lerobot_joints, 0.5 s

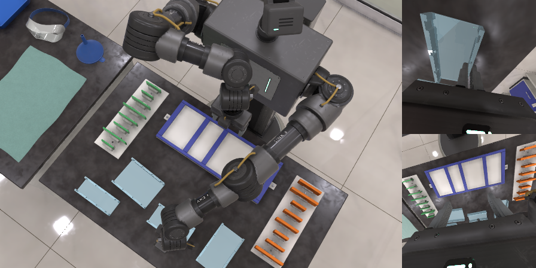R joints 133 -4 -84 112 -72 40 -145, 314 46 328, 0 0 -100, 0 100 0, 83. L joints 88 -9 -126 27 -58 40 49, 682 44 20, 0 -25 -97, 100 0 0, 7. Torso joints 739. Base. Camera 712 204 1454, -27 -18 -95, -57 82 1
{"right_j1.pos": 133.1, "right_j2.pos": -3.9, "right_j3.pos": -84.4, "right_j4.pos": 112.1, "right_j5.pos": -72.3, "right_j6.pos": 39.9, "right_j7.pos": -145.2, "right_grip.pos": 75, "left_j1.pos": 88.0, "left_j2.pos": -9.1, "left_j3.pos": -125.6, "left_j4.pos": 26.9, "left_j5.pos": -58.2, "left_j6.pos": 40.2, "left_j7.pos": 49.0, "left_grip.pos": 6, "t1.pos": 739.5, "forward.pos": 0.0, "left.pos": 0.0, "turn_left.pos": 0.0}

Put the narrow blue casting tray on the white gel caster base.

{"right_j1.pos": 133.1, "right_j2.pos": -3.9, "right_j3.pos": -84.4, "right_j4.pos": 112.1, "right_j5.pos": -72.3, "right_j6.pos": 39.9, "right_j7.pos": -145.3, "right_grip.pos": 27, "left_j1.pos": 88.0, "left_j2.pos": -9.1, "left_j3.pos": -125.5, "left_j4.pos": 26.9, "left_j5.pos": -58.2, "left_j6.pos": 40.1, "left_j7.pos": 49.0, "left_grip.pos": 0, "t1.pos": 739.5, "forward.pos": 0.0, "left.pos": 0.0, "turn_left.pos": 0.0}
